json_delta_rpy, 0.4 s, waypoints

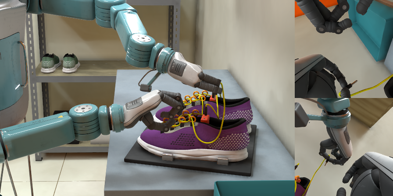R 645 -93 151, 77 39 -51, 52 7 85, 4, tips 17 33 107, 18 61 108, 6 43 74. L 729 -8 207, 80 43 -42, -52 85 -13, 0, tips 18 -37 106, 20 -53 108, 6 -45 63. Base. Camera 834 -1166 555, -23 92 -31, 97 24 1

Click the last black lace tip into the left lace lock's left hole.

{"right": {"position": {"x": 0.1, "y": -0.3, "z": -0.6}, "rotation": {"roll": 0.0, "pitch": 0.1, "yaw": 0.0}, "thumb": {"thumb_x": 0.0, "thumb_y": 0.1, "thumb_z": 0.0}, "index": {"index_x": -0.1, "index_y": -0.3, "index_z": -0.2}, "middle": {"middle_x": -0.1, "middle_y": 0.1, "middle_z": -0.5}}, "left": {"position": {"x": -23.2, "y": 18.4, "z": -42.3}, "rotation": {"roll": 11.4, "pitch": -5.1, "yaw": -7.9}, "grip": 0.01, "thumb": {"thumb_x": 1.1, "thumb_y": -10.7, "thumb_z": -5.9}, "index": {"index_x": 1.0, "index_y": 9.7, "index_z": -6.2}, "middle": {"middle_x": 0.0, "middle_y": 0.0, "middle_z": -0.1}}, "base": {"forward": 0.0, "left": -0.3, "turn_left": 0.0}}
